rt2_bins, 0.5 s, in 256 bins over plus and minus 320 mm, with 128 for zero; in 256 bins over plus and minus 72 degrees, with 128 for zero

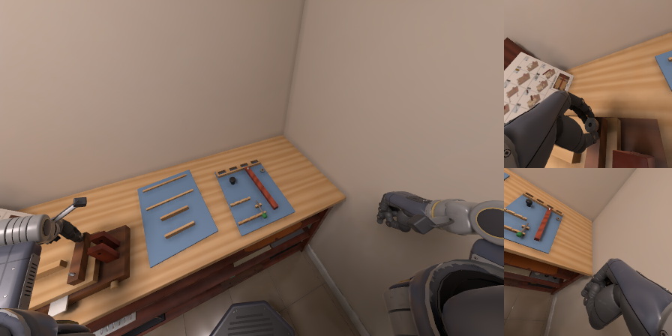R 304 -390 262, -1 0 -100, 100 1 -1, 0, tips 21 44 80, 17 48 124, 6 44 75, -10 40 66, -22 38 59. L 400 576 124, 0 0 -100, -58 -81 0, 20, tips 16 -29 124, 24 -65 125, 7 -63 125, -10 -43 56, -22 -42 51. Base. Camera 112 -7 702, 70 -6 -72, -9 -100 0

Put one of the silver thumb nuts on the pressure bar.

0 128 128 128 128 128 128 255 128 128 128 128 128 128 128 128 128 128 128 128 128 128 128 128 128 127 128 127 127 243 128 129 128 128 128 128 128 128 128 128 128 128 128 128 128 128 128 128
